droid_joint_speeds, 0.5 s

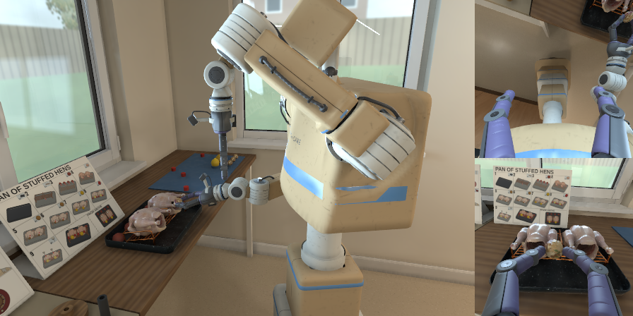R joints -11 8 -27 109 46 -22 87, 446 -300 132, 91 -28 -30, -29 -96 1, 26, tips 0 -21 146, 0 21 146. L joints 131 -12 -94 89 -77 40 -76, 283 -19 374, 0 0 -100, 0 -100 0, 126, tips 0 75 146, 0 -74 147. Torso joints 587. Base. Camera 288 786 659, -5 -95 -32, -100 6 -3

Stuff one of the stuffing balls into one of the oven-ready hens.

[0.00, 0.01, 0.00, 0.00, -0.01, 0.00, 0.01, 0.91, 0.000, 0.000, 0.000, 0.000, 0.000, 0.000, 0.00, -0.01, 0.00, -0.01, 0.00, 0.00, 0.00, 0.00, 0.000, 0.000, 0.000, 0.000, 0.000, 0.000, 0.000, 0.006, 0.103, 0.003]
